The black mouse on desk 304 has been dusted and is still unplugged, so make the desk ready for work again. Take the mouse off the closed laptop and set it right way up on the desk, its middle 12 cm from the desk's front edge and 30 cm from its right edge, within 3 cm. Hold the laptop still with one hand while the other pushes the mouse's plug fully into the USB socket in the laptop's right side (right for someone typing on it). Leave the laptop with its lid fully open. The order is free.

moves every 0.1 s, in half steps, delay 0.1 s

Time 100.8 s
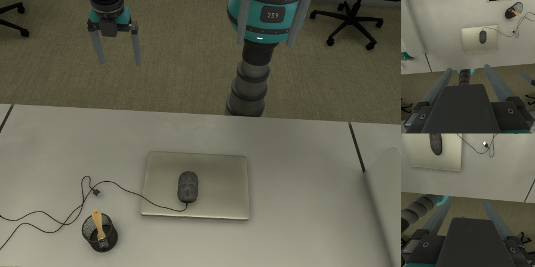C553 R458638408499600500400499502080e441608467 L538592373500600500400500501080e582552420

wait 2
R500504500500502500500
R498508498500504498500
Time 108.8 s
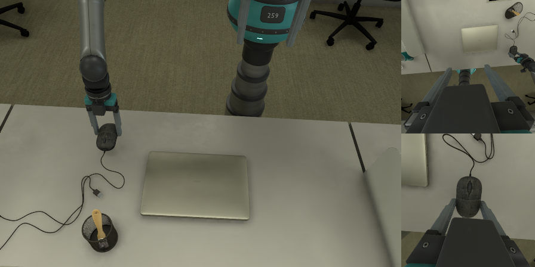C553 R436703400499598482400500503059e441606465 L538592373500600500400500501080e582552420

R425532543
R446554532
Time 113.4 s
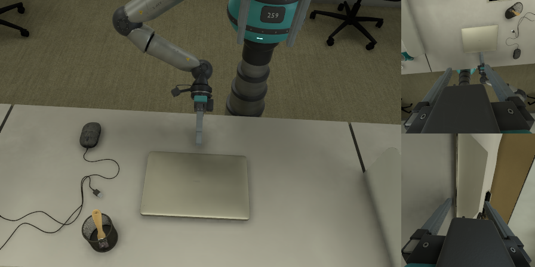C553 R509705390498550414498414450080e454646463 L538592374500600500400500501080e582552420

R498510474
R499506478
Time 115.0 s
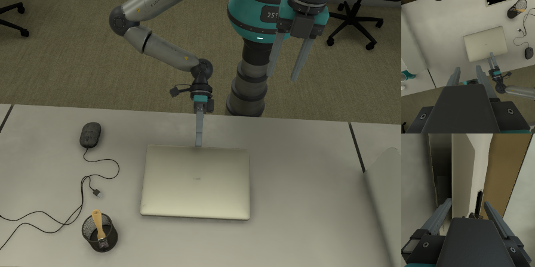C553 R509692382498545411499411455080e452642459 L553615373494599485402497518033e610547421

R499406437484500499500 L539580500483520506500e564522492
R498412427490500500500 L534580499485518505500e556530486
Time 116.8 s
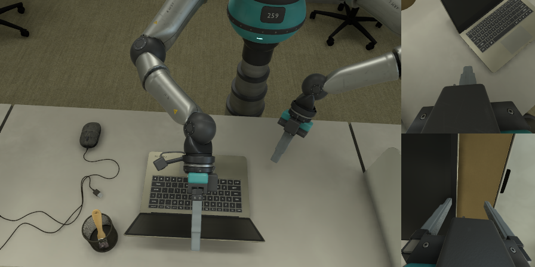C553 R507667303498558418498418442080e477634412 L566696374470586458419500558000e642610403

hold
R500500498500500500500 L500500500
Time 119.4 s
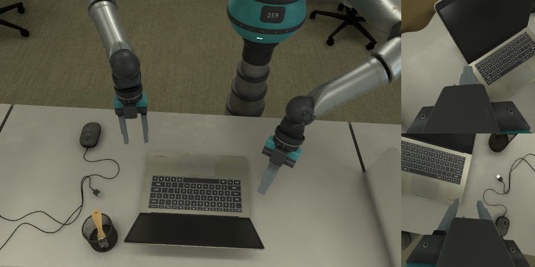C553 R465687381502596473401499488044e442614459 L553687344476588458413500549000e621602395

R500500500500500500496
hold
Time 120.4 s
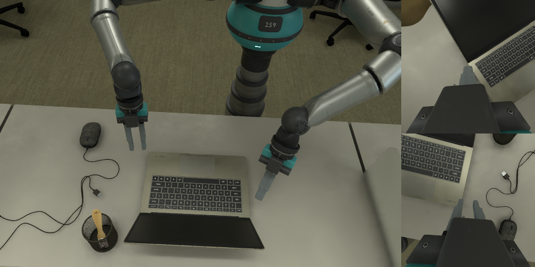C553 R465698381503596474401500489024e442624459 L553697344476588458413500549000e620612394

R500544500500500500496e500544498 L500542500e500544500
R500542500e500544500 L500544500e500544500
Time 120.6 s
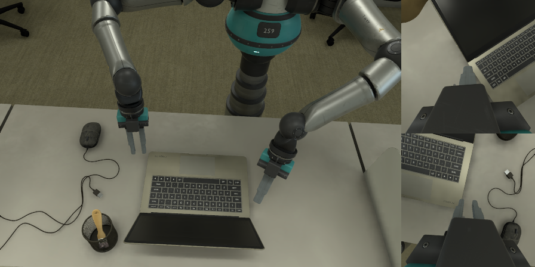C553 R465701381503596474401500489020e442629459 L553701344476588458413500549000e620617394

R500536500500500500496e500542500 L500538500e502540500
R500524500e500532500 L500524500e502528502
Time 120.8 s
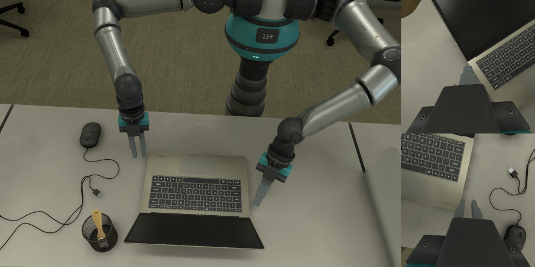C553 R465707381503596474401500489016e442634459 L553707344476588458413500549000e620622394

R500510500500500500497
hold
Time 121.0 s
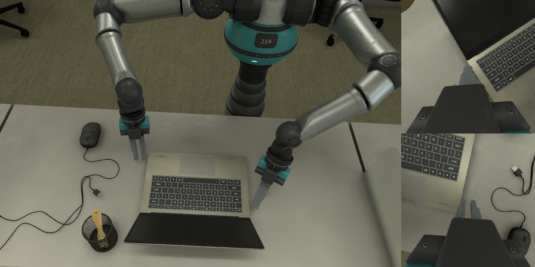C553 R465710381503597474401500489012e442638459 L553710344476588458413500549000e620625395

R500500500500500500497
R500502500
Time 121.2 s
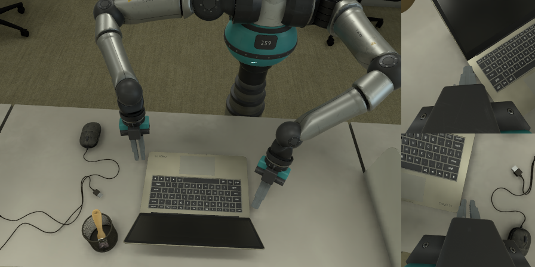C553 R465710381503597474401500489008e442638459 L553710344476588458413500549000e620625395

hold
E500489
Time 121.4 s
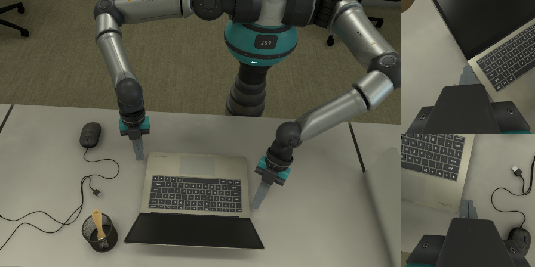C553 R465710381503597474401500489000e442638459 L553710344476588458413500549000e620625395

hold
hold
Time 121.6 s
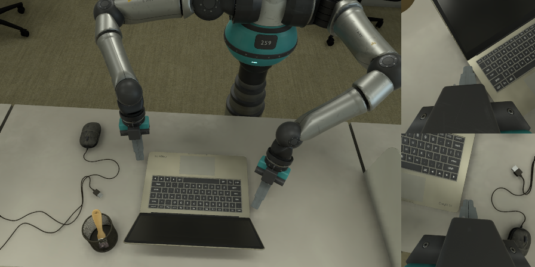C553 R465710381503597474401500489000e442638459 L553710344476588458413500549000e620625395

hold
hold
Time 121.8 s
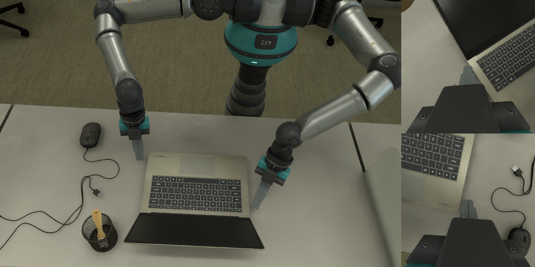C553 R465710381503597474401500489000e442638459 L553710344476588458413500549000e620625395

hold
R500516500 L500516500
R502532502 L498532500
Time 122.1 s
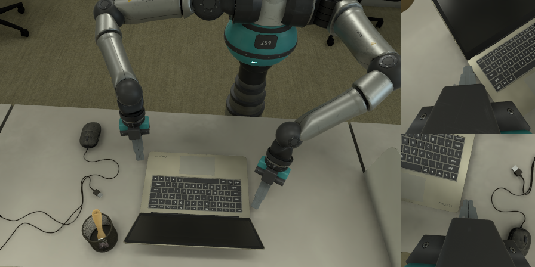C553 R465710381503597474401500489000e442638459 L553710344476588458413500549000e620625395

R506534501 L494534499
R510524500 L490524500
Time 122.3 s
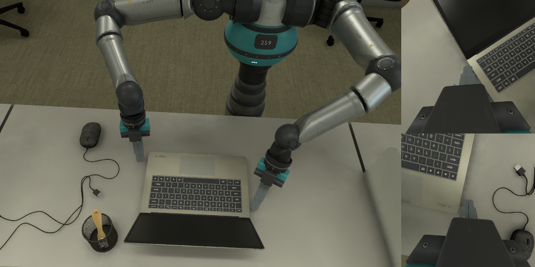C553 R465714381503597474401500489000e443639459 L552714344476588458413500549000e619628394

R516512499 L486512501
R516502499 L482506502
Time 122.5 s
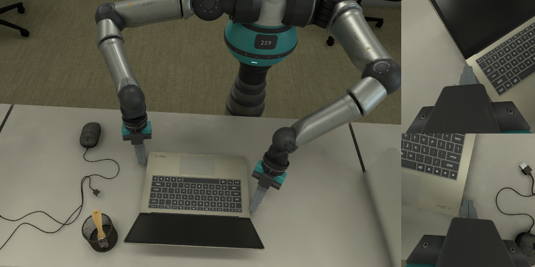C553 R466717381503597474401500489000e443641458 L552716344476588458413500549000e618629394

R506488499 L486494501
R500472498 L500480498
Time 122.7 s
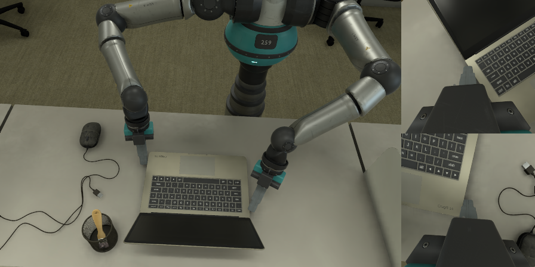C553 R467717381502597474401499489000e443642458 L550716344477588458413500549000e617629394

R493460497 L512468497
R488466501 L514466499
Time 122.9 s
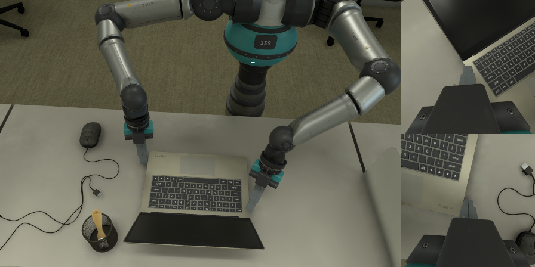C553 R467714381503597474401500489000e443640458 L550714344476588458413500549000e617628394

R492482500 L508480500
hold
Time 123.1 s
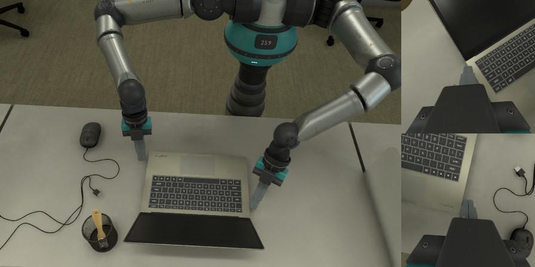C553 R466710381503597474401500489000e442638459 L552710344476588458413500549000e620626394

hold
hold
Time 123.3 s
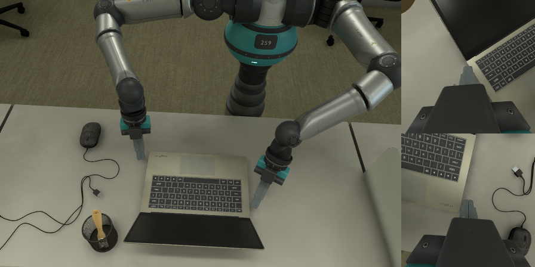C553 R466710381503597474401500489000e442638459 L552710344476588458413500549000e620625394

R475484479503482503535 L500472508
R450468458506464507500 L498444519
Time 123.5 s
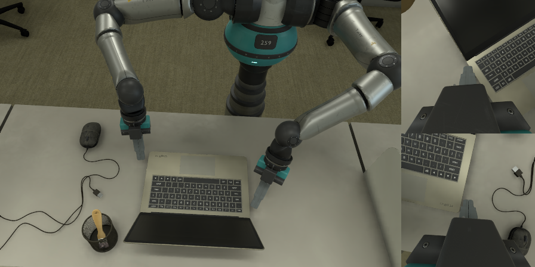C553 R465709381503597475401500487000e442638459 L552709344476588458413500549000e620625394

R442462449508460507500 L489442533500502500500
R442462451508460507500 L482456547500504500500
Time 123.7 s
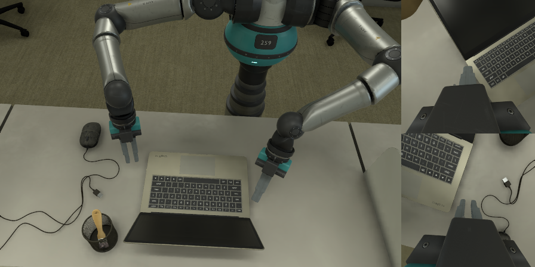C553 R458705375504597478404498472018e443640456 L551702347476588458413500549000e622621395

R442462451506460507500 L474464559498506500500
R442462451506460507500 L469470566498508500500
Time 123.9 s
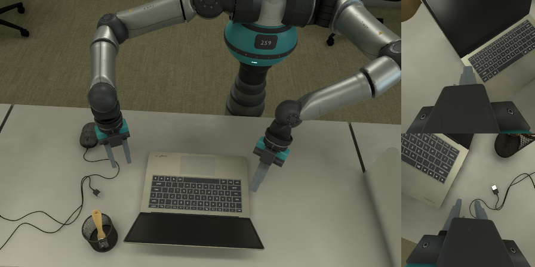C553 R452701370506598482409497458035e445644450 L549697353475587458414500551000e623618396

R442462449506458509500 L466474569498508502500
R442462449506460509500 L465474567498508502500
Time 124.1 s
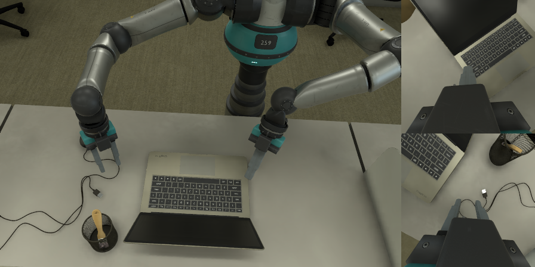C553 R446696365507599485417497444035e448646443 L545694360473587458416500554000e622615396

R447466456506466509500 L472476557498508500500e484478501
R455470463504470507500 L474480551498506500500e480480500
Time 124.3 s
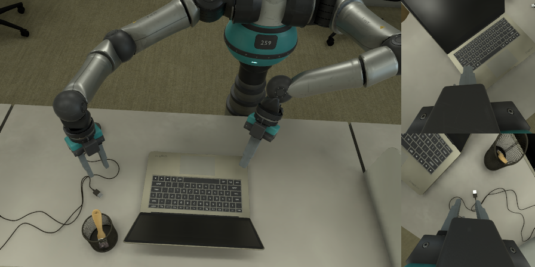C553 R440692360507599488426497433035e452645433 L542691368471586458417500556000e621614396

R461476470504474507500 L479486544500504500500
R476486483501484506500 L487492525
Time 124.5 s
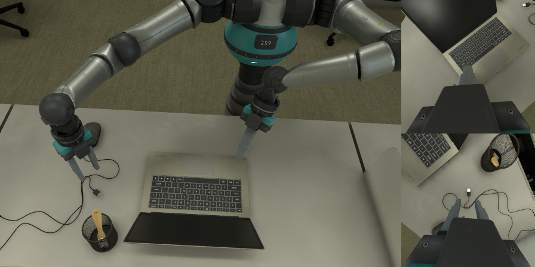C553 R435689356507599491434497425035e457642425 L539689373470586458418500558000e619611396

R490496494
hold
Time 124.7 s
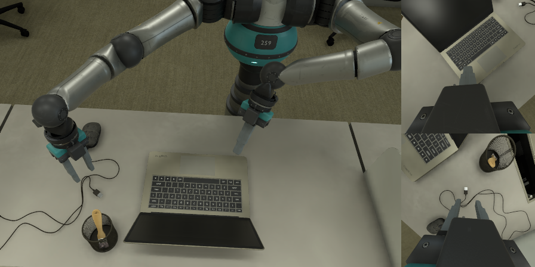C553 R434688355506599492438497422035e460638420 L538688375471586458419500558000e618610396

hold
hold
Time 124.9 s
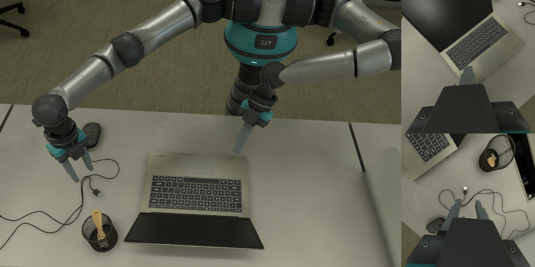C553 R433688355505600492438497422035e460638420 L538688375470586459419500558000e618610396

hold
R500504500 L500504500
R500518500e502514498 L500518500e504518501
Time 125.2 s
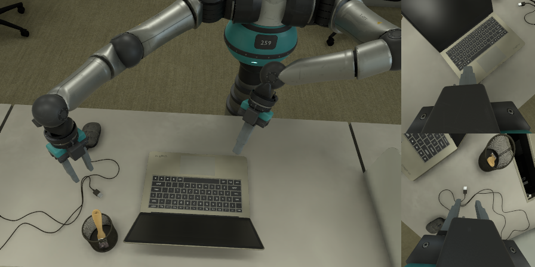C553 R433688355505600491438496422035e460638420 L538688375470586459419500558000e618610396

R500534500e502530498 L500534500e502534502
R500546500e502542500 L500546500e502544500
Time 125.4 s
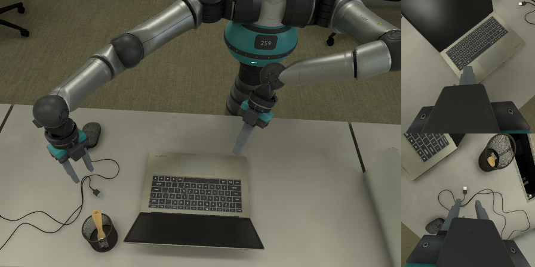C553 R433689355505600491438496422035e460640420 L538689375470586458419500558000e618612396

R500544500e500540500 L500544500e500542500
R500542500e500538500 L500542500e502538500
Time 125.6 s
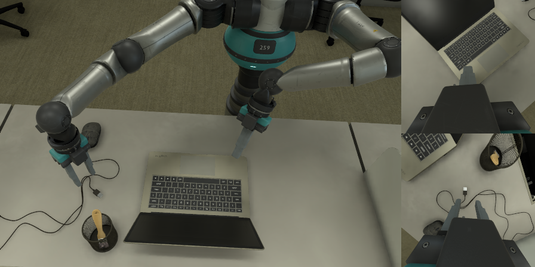C553 R433694355505600492438496422035e460644420 L538694375470586459419500558000e618617396

R500536500e500534500 L500536500e502534502
R500534500e500534498 L500534500e502534502
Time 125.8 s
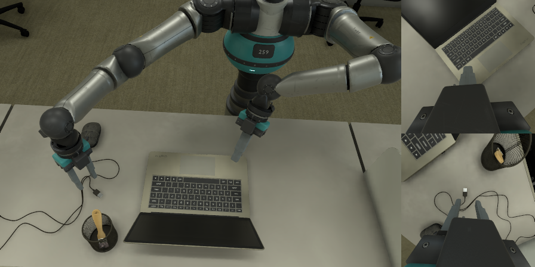C553 R433700355505600491438496422035e460649420 L538700375470586459419500558000e618622396

R498536500e502538498 L500536500e502536502
R500532500e502536498 L500532500e502532502
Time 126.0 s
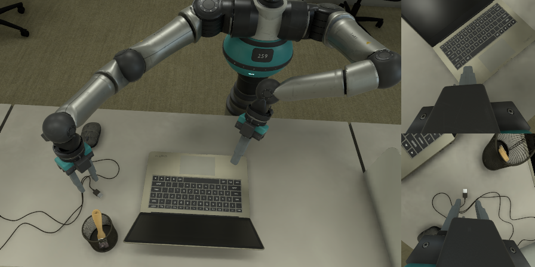C553 R433704355505600492438496422035e460653420 L538704375470586459419500558000e618626396

R502518500e500524498 L500518500e505522503
Le505508503
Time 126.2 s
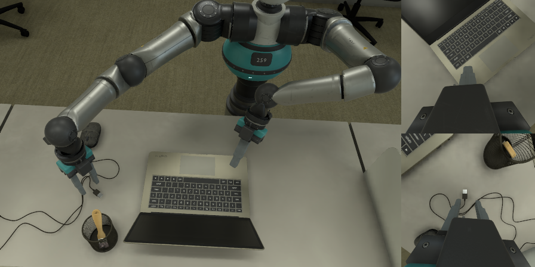C553 R433708355505600491438496422035e460657420 L538708375470586459419500558000e618629396

hold
hold
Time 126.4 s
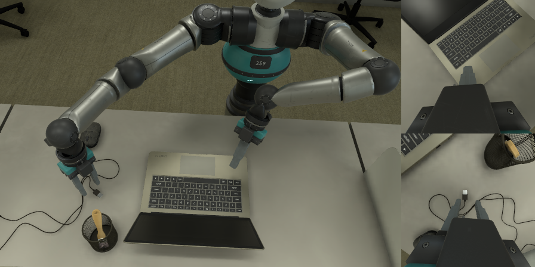C553 R433708355505600492438496422035e460658420 L538708375470586459419500558000e618631396

hold
R500506502502500500500
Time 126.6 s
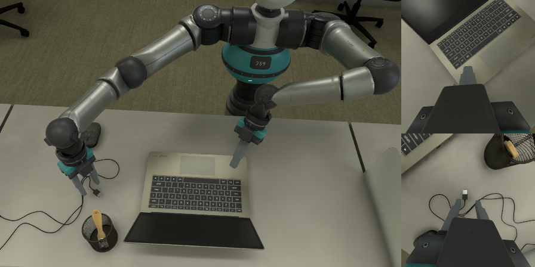C553 R433708355505600491438496422035e460658420 L538708375470586459419500558000e618630396

R504524507504494499500
R506544511505488497500
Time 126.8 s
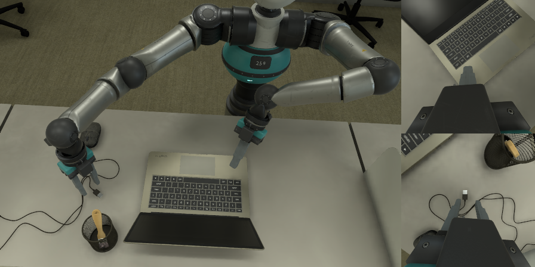C553 R433708355505600492438497422035e460658420 L538708375470586459419500558000e618630396

R506546507503490497500
R504538501
